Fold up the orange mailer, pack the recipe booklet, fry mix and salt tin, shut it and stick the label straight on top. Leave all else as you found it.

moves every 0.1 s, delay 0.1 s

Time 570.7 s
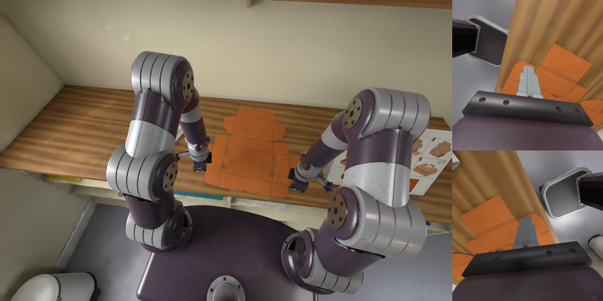C557 R569680317507600497462500407000e561556302 L472677336493600500501500600000e472552321 E512558

R499515509500482500500 L508525510500518500500
R499511506500487500500 L505518508500513500500
L501507503
L499500500501501500500
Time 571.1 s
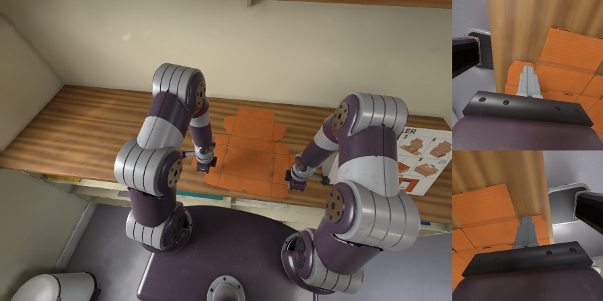C558 R569685320508600498480500402000e561560305 L474685339492600501519501598000e474559325 E512558

hold
hold
hold
hold
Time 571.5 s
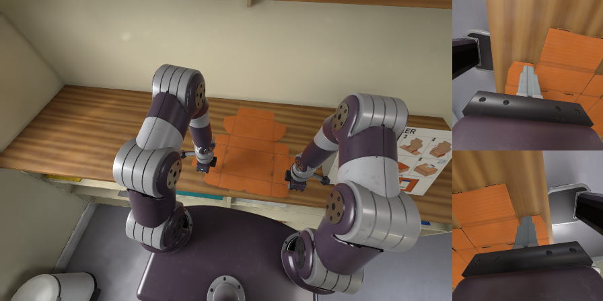C557 R569685320508600499480500402000e561560305 L474685339492600502520500598000e474559325 E512558

R509504498 L486505500
R518510496500499500500 L474511501
R515513496 L479514502
R509514498 L489514501500500501500
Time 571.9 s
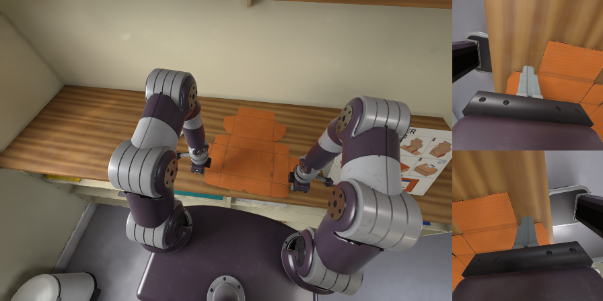C557 R575689319507600498481500402000e566564306 L467689340493600501519500598000e469564326 E512558

R505513499 L496513500
R501511499 L499511499
R500510499 L500510499
R500508499 L500508500
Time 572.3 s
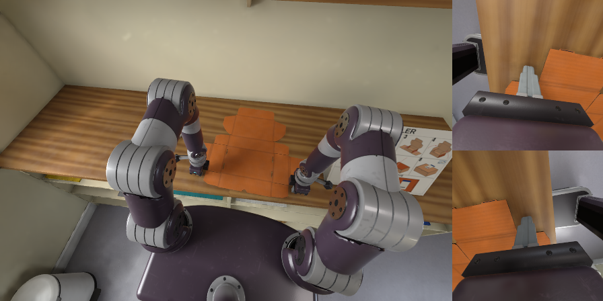C558 R576695319507600498481500402000e567569306 L466695340492600501520501598000e468569327 E512558

R500499499 L500500500500500500510
L500501500500500500505
hold
hold
